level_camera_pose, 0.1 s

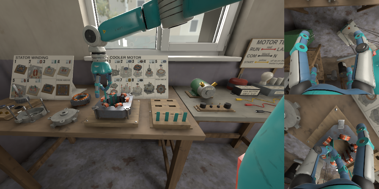R -181 177 423, -2 100 0, 100 2 -3, 0, tips 0 -6 122, 78 0 121, 0 4 122, -75 0 122. L -382 -130 88, 0 100 0, 75 0 66, 126, tips 0 73 123, 73 0 123, 0 -73 123, -73 0 123. Head -41 26. Camera 289, 0 44 90, 100 0 0
R455544356498600500600502497000t500500500i500500500m500500500r500500500 L404468272500600500575500566126t500500500i500500500m500500500r500500500 E500500

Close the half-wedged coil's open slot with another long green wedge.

R455545356t500523481m500467467 L405467272500600500575500566126
